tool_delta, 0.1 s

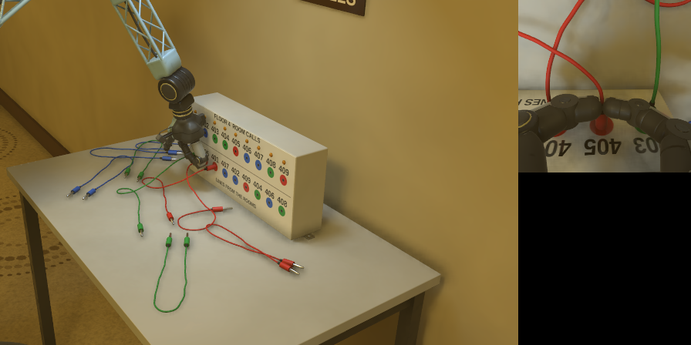R -177 817 1767, 16 97 19, -58 -7 81, 0, tips 0 -15 157, 30 125 156, 0 8 160, -30 126 156. Base. Camera 888, 1 43 90, 100 -3 0

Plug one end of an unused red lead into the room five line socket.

R500500499500500500508t500497501i500500501m500509500r500499501 B500500500
